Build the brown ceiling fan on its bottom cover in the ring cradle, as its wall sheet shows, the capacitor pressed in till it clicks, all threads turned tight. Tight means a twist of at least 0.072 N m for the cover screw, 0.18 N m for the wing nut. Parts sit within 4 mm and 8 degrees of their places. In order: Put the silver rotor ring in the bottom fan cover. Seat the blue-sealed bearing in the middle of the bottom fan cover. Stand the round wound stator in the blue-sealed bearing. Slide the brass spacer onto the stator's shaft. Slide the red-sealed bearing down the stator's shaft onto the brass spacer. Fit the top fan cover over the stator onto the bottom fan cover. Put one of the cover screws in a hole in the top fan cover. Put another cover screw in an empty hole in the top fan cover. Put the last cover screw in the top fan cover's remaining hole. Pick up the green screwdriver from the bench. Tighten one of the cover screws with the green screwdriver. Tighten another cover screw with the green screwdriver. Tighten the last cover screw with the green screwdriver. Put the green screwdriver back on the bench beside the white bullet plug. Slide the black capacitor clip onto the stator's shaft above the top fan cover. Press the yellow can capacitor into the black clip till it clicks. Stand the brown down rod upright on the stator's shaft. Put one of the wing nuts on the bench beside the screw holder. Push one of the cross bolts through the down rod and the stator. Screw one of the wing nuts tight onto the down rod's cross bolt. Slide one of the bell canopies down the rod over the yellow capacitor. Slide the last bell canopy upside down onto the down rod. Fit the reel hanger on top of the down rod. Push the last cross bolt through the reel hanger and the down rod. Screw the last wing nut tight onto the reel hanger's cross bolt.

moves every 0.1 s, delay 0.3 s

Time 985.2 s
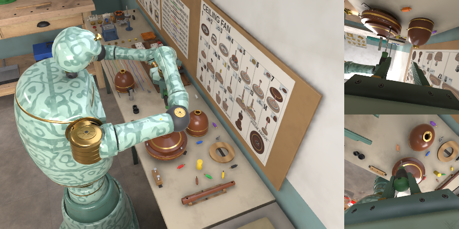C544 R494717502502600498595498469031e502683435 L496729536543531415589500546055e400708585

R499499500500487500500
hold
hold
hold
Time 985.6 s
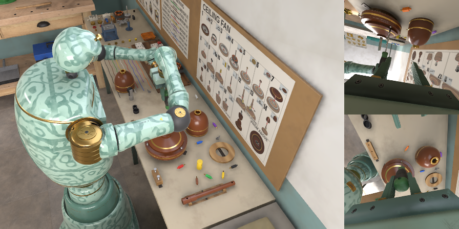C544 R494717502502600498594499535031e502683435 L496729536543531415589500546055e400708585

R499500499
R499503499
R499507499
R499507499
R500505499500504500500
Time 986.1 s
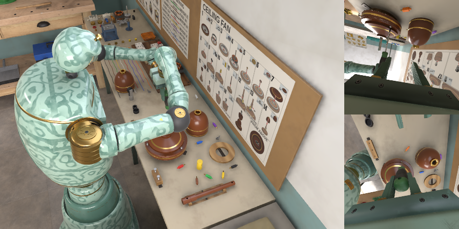C544 R494717502502600498593499536031e502683435 L496729536543531415589500546055e400708585

R500504499501522500500
R499504500501542499500
R499504500501552499500
R500504500500555499500
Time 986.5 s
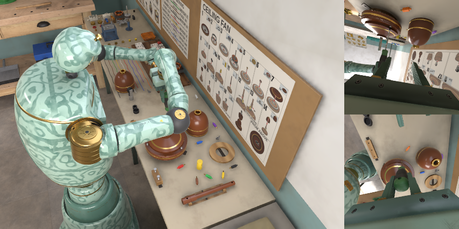C544 R494719502502600498594499534031e502685435 L496729536543531415589500546055e400708585

R500504500500556499500
R500504500500556499500
R500504500500555499500
R501505499500555499500
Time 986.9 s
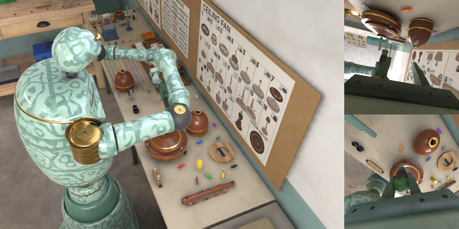C544 R494719502502600499595498469031e504677433 L496729536543531415589500546055e400708585

R501505499500556499500
R501504499500556499500
R501504499499556499500
R501505498499555499500
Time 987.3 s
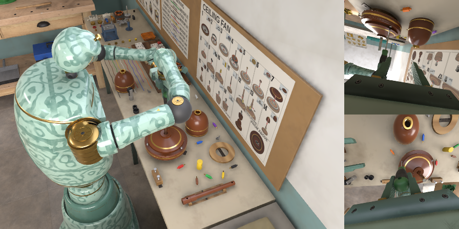C544 R494719503502600499536499407031e503666432 L496729536543531415589500546055e400708585

R501505498499555499500
R501504497499555499500
R501504497499556499500
R501505497499556499500
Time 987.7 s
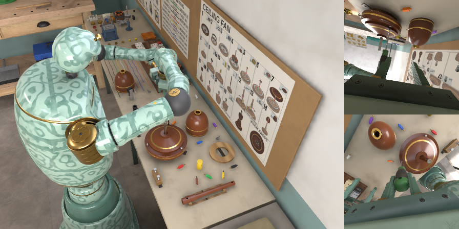C544 R494719503501600500468500405031e502660432 L496729536543531415589500546055e400708585

R500505497498556498500
R500505498498555498500
R501504497498555499500
R501505497499556499500
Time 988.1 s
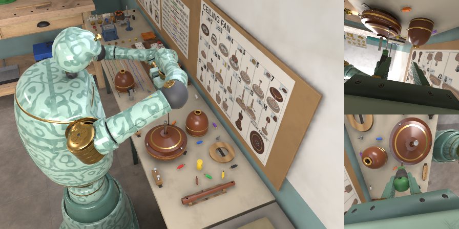C544 R494719503501600501410501456031e500651432 L496729536543531415589500546055e400708585

R500505496499556499500
R500504497499555498500
R500504497498555498500
R501504497498556499500
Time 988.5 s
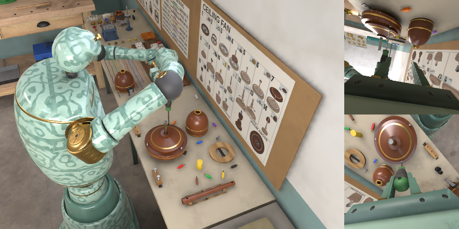C544 R494719503501600500406501533031e495643434 L496729536543531415589500546055e400708585

R501505497499556498500
R500504496499555498500
R500504497498555498500
R500505497498555498500
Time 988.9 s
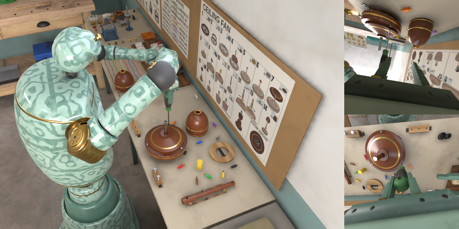C544 R494719503500600500466500594031e488634437 L496729536543531415589500546055e400708585

R500505497498556497500
R500504497498556497500
R501504497498555497500
R501504497499551498500
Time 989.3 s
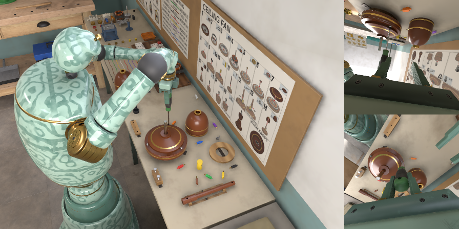C544 R494719503500600500534500594031e482630440 L496729536543531415589500546055e400708585

R501504497499533498500
R501504498498514498500
hold
hold
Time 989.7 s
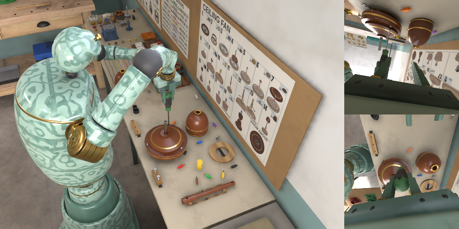C544 R494719503500600500590500544031e480629441 L496729536543531415589500546055e400708585

R501497499499500499500
R501494498498496499500e504501496
R500494498498478499500e520513490
R498498499499458501500e530522485
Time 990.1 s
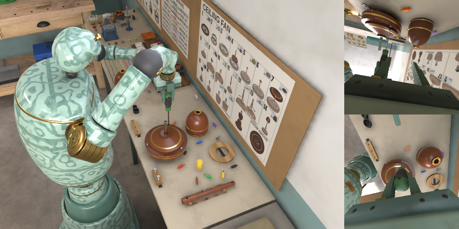C544 R494719503500600500594500533031e480629442 L496729536544531415589500546055e400708585

R500499500500448502500
R500500500499446502500
R499500500499446501500
R499500501499446502500
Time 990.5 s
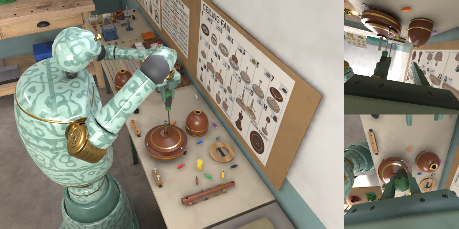C544 R494717502501600498580500560031e487633438 L496729536544531415589500546055e400708585

R500499500499446502500
R500499500499450502500
R499499500499468501500
R499500500
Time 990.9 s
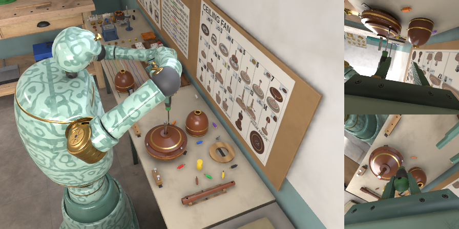C544 R494717502501600498505502600031e496644434 L496729536544531415589500546055e400708585

R499500500500498500500
hold
hold
R500500500
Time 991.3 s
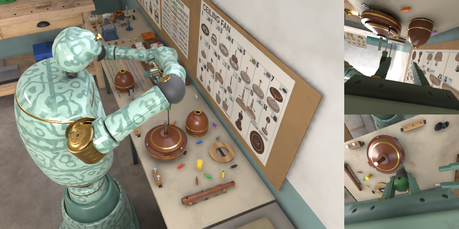C544 R494717502502600498467502594031e498647433 L496729536543531415589500546055e400708585

R500504502
R500507503
R500507503
R500507501501504500500
R500506500501521499500
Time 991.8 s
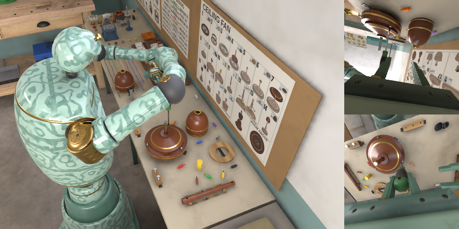C544 R494718503501600498467502594031e498648434 L496729536543531415589500546055e400708585

R500505499502540499500
R500504499502551498500
R499503499501551498500
R499502499500539498500
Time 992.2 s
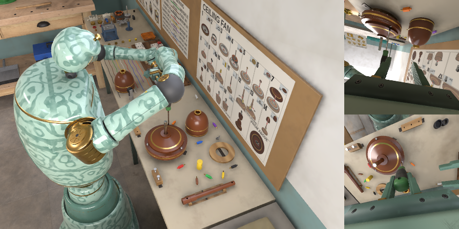C544 R494718503501600497478503597031e497647435 L496729536543531415589499546055e400708585

R499503499500526499500
R500503499500520499500
R499504499500518499500
R499504499500518499500
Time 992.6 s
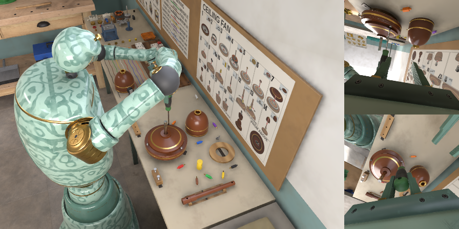C544 R494719503501600498546501589031e492640437 L496729536543531415589500546055e400708585

R499504499500520499500
R500503499500532499500
R500504499500541499500
R500504499500530499500
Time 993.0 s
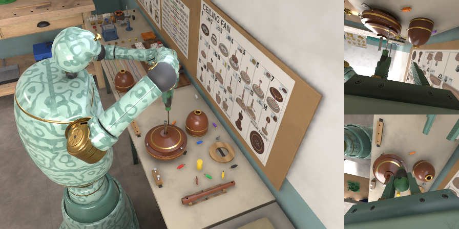C544 R494719503502600498565500576031e490638437 L496729536543531415589500546055e400708585

R499504499500513499500
hold
hold
R501496498501500501500
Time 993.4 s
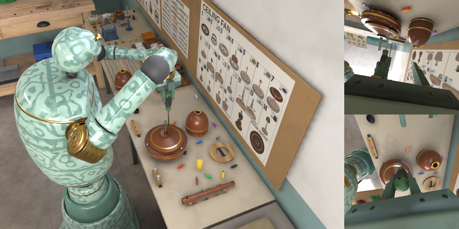C544 R494719503501600499592500540031e484633440 L496729536543531415589500546055e400708585

R502494497501496501500
R501494498500478501500e514508490
R499497500500459501500e522518489
R500499500500448501500
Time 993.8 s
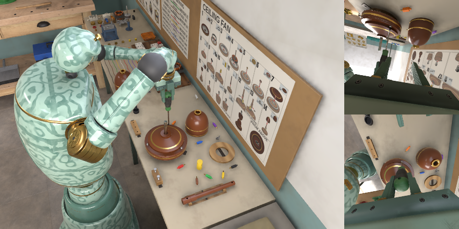C544 R494718503501600499593500538031e483631440 L496729536543531415589500546055e400708585

R501500500500446501500
R500499500500446501500
R499499501500446501500
R499500501500446501500
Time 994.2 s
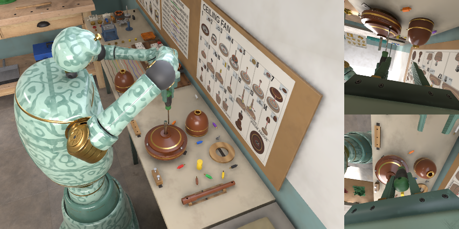C544 R494717502500600500563500577031e490637436 L496729536544531415589500546055e400708585

R500500500499449501500
R500499500499467501500
R499499500500488500500
hold
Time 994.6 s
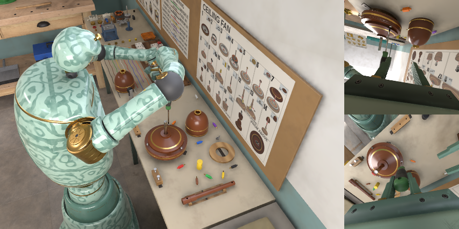C544 R495717503500600500481500598031e498648433 L496729536543531415589500546055e400708585

hold
R500500500500500500500
hold
hold
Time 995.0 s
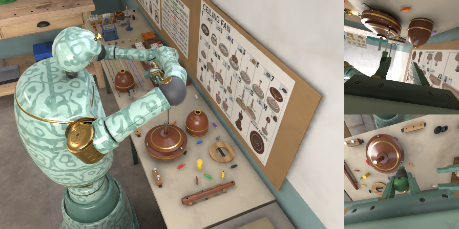C544 R494717503500600500462500593031e499649433 L496729536543531415589500546055e400708585

R499499499
R499500499
R500503499
R501507500
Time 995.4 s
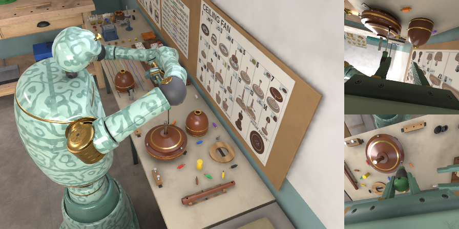C544 R494717503500600500462501592031e499649433 L496729536543531415589500546055e400708585

R501507500
R500506500500504500500
R499506499500522500500
R499505498500542500500
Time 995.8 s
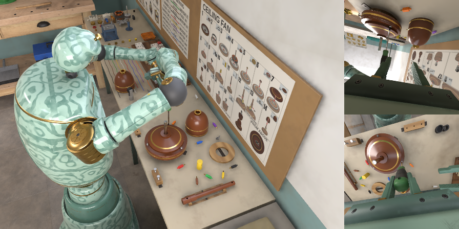C544 R495719503500600500462501593031e499650433 L496729536543531415589500546055e400708585

R499504498500553499500
R499504498500556499500
R498504498500557499500
R500499500500480500500
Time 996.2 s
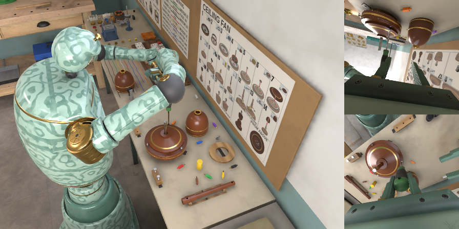C544 R495719503500600500501500600031e497647433 L496729536543531415589500546055e400708585

hold
hold
hold
R499500500
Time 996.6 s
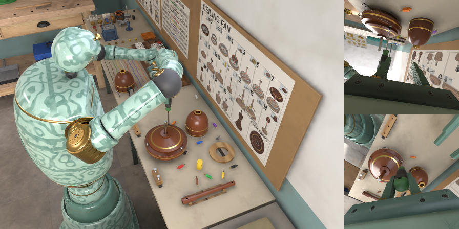C544 R494719503501600500516500599031e495642434 L496729536544531415589500546055e400708585

R500501500500503500500
R500502500500510500500
R500504500500515500500
R500504500500517499500
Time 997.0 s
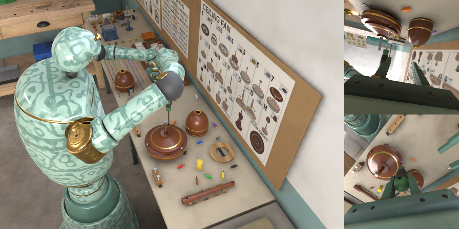C544 R495719503500600500513500599031e496645434 L496729536544531415589500546055e400708585

R500504500500514499500
hold
hold
hold
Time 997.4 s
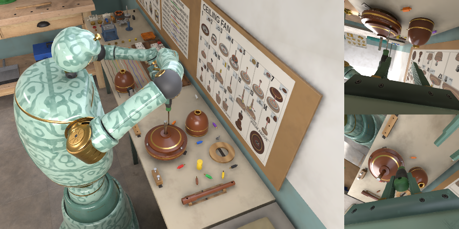C544 R495719503500600499532500595031e495643434 L496729536543531415589500546055e400708585

R500495500500491500500
R500490499500480500500
R499486498500468501500
R498486497500459501500
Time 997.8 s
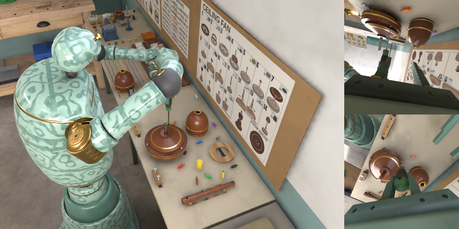C544 R495719503500600499531501595031e495643435 L496729536543531415589500546055e400708585

R496487496500451501500
R495489494500447501500
R493491491500445501500
R493492490500445501500
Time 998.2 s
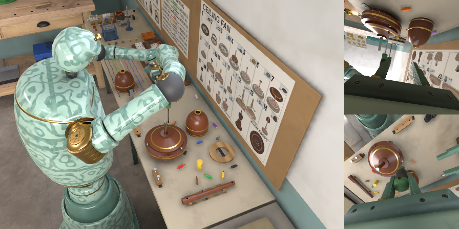C544 R494713502500600500475500597031e498646431 L496729536543531415589500546055e400708585

R492494489499445501500
R491497489499445500500
R491498489500445501500
R491498489500445501500
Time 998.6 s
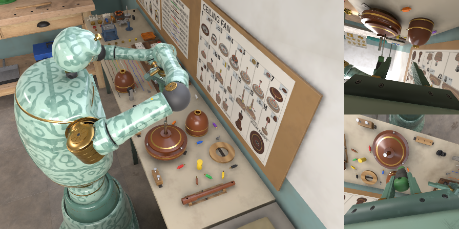C544 R492710498500600501419500558031e501650428 L496729536543531415589500546055e400708585

R492498489500445501500
R491498489499445500500e506523496
R491499489499445500500
R491499488500445500500
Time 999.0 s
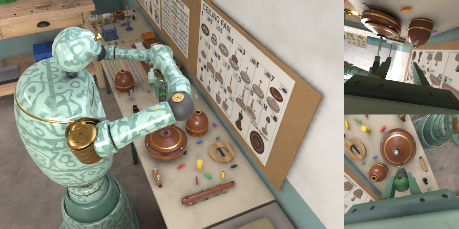C544 R488709494500600501402500482031e505658424 L496729536543531415589500546055e400708585

R491499488500445501500
R491498488500445501500e502522498
R491498489500445500500e501520499
R491499489500445500500e501511497
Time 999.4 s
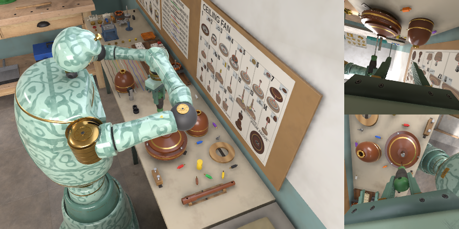C544 R485709489500600501444501417031e507667422 L496729536543531415589500546055e400708585

R491499488499445500500e502501494
R492499488499445500500e502499494
R491499488500445501500e502500493
R491498489500444501500e502499492
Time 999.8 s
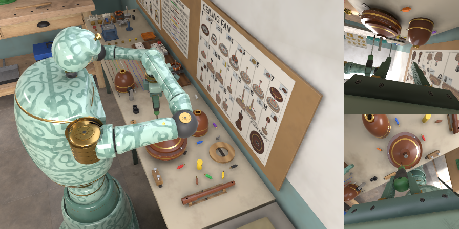C544 R481709484500600500521500402031e508675421 L496729536543531415589500546055e400708585

R491498488500444500500e501499494
R492499488500445500500e501497493
R491500488500445501500e502497491
R492500489500445501500e501498493
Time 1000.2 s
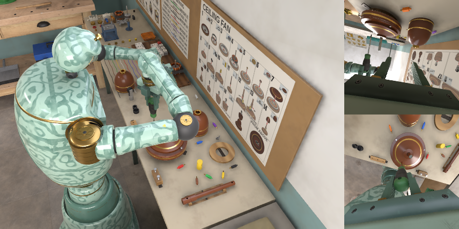C544 R478708479500600500585500447031e509674418 L496729536544531415589500546055e400708585

R492501489500445500500e501500494
R492502489500445500500e501503495
R492505489500444500500e501511497
R493507491500445501500
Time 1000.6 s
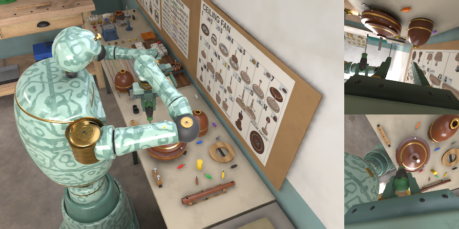C544 R475708475499600500597500523031e509674415 L496729536543531415589500546055e400708585

R495508494500449501500
R496509496500454500500
R497509498500464500500
R499508499500473500500
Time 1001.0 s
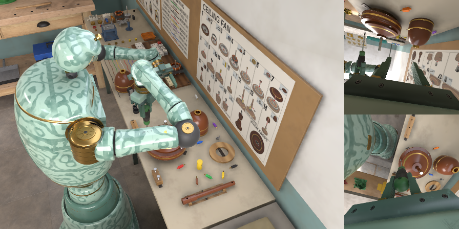C544 R472711471499600500551500586031e509678414 L496729536543531415589500546055e400708585

R500506500500481500500
R500505500500487500500
R499503500500493500500
hold
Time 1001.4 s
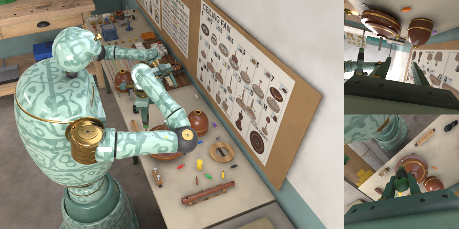C544 R471715470499600500505500600031e508687415 L496729536543531415589500546055e400708585

hold
hold
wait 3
R500502500
R500507501
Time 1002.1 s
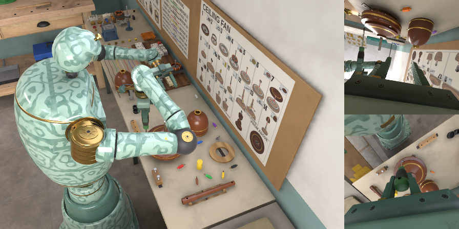C544 R471716470499600500496500600031e508690416 L496729536543531415589500546055e400708585

R500509502
R500507501
R500505500500512499500
R499504499500534499500
R499504499500550499500
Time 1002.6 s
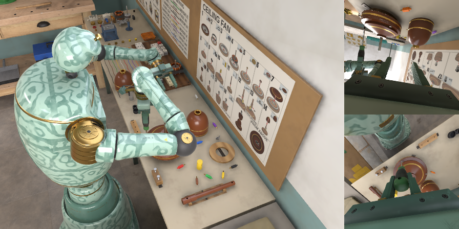C544 R471719471499600500496500600031e507693416 L496729536543531415589500546055e400708585

R500504499500556500500
R500503499499558500500
R499503499499558499500
R499503499499558499500
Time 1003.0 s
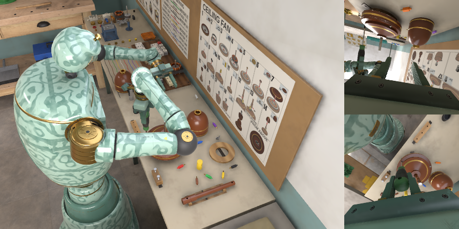C544 R471719470499600501536500593031e508688414 L496729536543531415589500546055e400708585

R499504499498558499500
R500504499498557499500
R500503499498557499500
R500503499498558499500
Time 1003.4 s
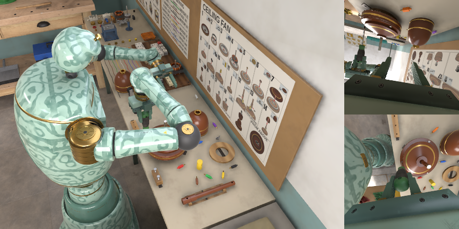C544 R470718471499600501593501537031e510677411 L496729536543531415589500546055e400708585

R500503499498558499500
R501503499498558499500 L500500500
R501503499498557499500
R501504499498557499500
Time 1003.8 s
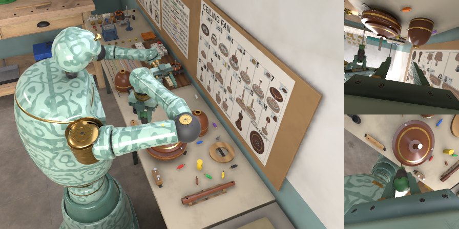C544 R470719471499600501590502457031e509666410 L496729536543531415589500546055e400708585

R501504499498558499500
R501503499498558499500
R501503498498558499500
R501503498498558499500
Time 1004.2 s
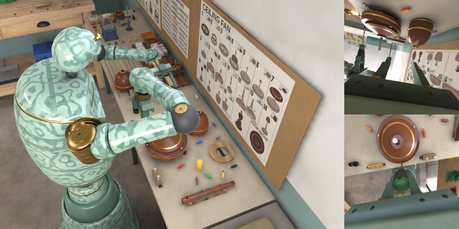C544 R470718471498600502531502405031e507655409 L496729536543531415589500546055e400708585

R501504498497558498500
R502504498497557499500
R502504498497557499500
R502504497497558498500
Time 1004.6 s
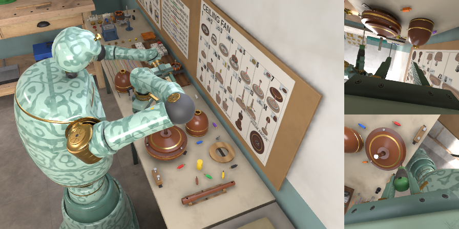C544 R470718471498600502451501413031e503644409 L496729536543531415589500546055e400708585

R501504497497558498500
R501503497497557498500
R502504497497557498500
R502503497497558498500
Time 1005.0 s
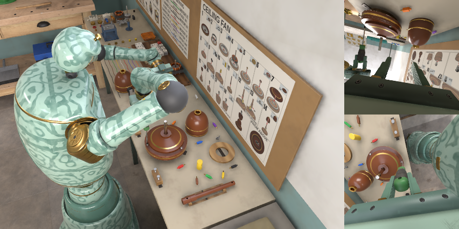C544 R471718472498600502403498477031e498634410 L496729536543531415589500546055e400708585

R502503496497558498500
R501504496497558497500
R501504496497558497500
R501504496496558497500
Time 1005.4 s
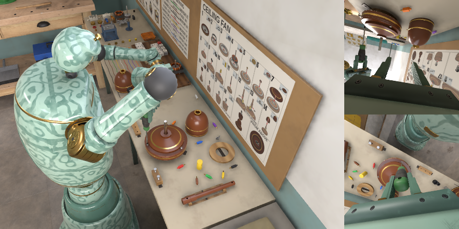C544 R471718472497600502417496555031e490624413 L496729536543531415589500546055e400708585

R502503497496558498500
R502503496496557498500
R501504496497557497500
R501504496497545497500
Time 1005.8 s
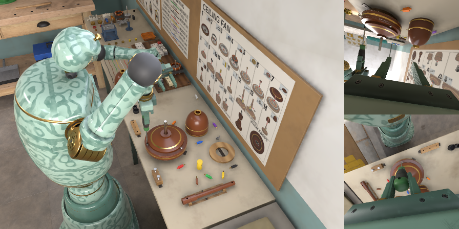C544 R470718471497600503484497599031e479615417 L496729536543531415589500546055e400708585

R501504497497524498500
hold
hold
hold
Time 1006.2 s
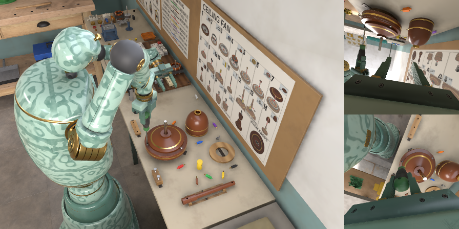C544 R470718471498600502556499583031e468610423 L496729536543530415589499546055e400708585

hold
R499496500497500497500e494498504
R497494501496496496500e498499502
R497494500496478497500e522510492
